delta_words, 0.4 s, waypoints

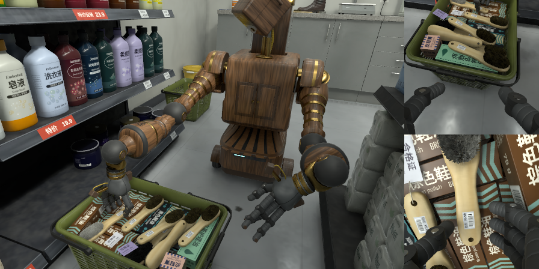R -267 647 709, -3 100 1, -81 -3 59, 44, tips 0 -31 145, 23 30 146, 0 30 146, -23 30 146. L 156 501 572, -72 67 18, 25 0 97, 68, tips 0 44 145, 23 -100 131, 0 -42 146, -23 -100 131. Camera 880, 1 44 90, 100 -3 0

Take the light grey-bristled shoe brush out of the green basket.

R right 2 down 1 near 3 tipaway 0 open 1t500500500i500500500m500500500r500500500 L right 3 down 1 near 1 tipaway 0 open 1t500500500i500497497m500499500r500497497
